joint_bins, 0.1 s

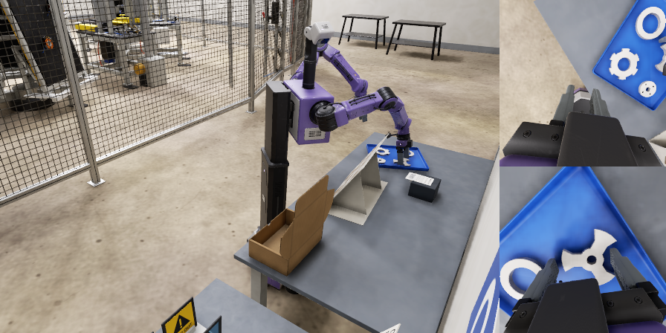R joints 110 0 30 70 -38 -58 111, 605 -111 801, 14 -15 -98, -74 -67 0, 90. L joints 148 29 34 123 -54 -55 83, 462 151 955, 26 1 -97, 3 -100 0, 30. Torso joints 714. Base. Camera -564 -1747 1733, 15 87 -47, 98 -17 0

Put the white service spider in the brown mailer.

128 128 128 128 128 128 128 245 128 128 128 128 128 128 128 80 128 128 128 128
